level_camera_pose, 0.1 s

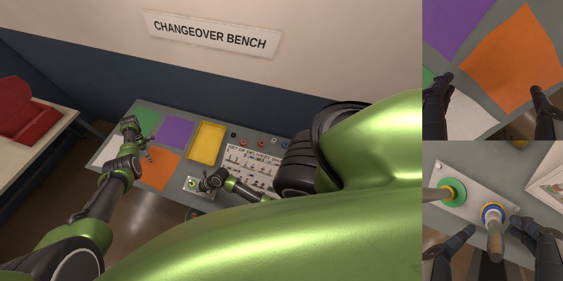R -21 896 141, 2 100 2, 96 -2 28, 58, tips 0 -38 145, 12 37 146, -12 37 146. L -416 858 378, 0 100 0, 37 0 -93, 126, tips 0 75 145, 12 -74 147, -12 -74 147. Base. Head -22 62. Camera 981, 0 88 47, 100 0 0
R495724285502600502596498528058t500500500i500500500m500500500 L396714345500600500537500407126t500500500i500500500m500500500 B500500500 E500500

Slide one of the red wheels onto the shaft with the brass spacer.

R495714285503600502596497528066t500495500i500504500m500505500 L396714344
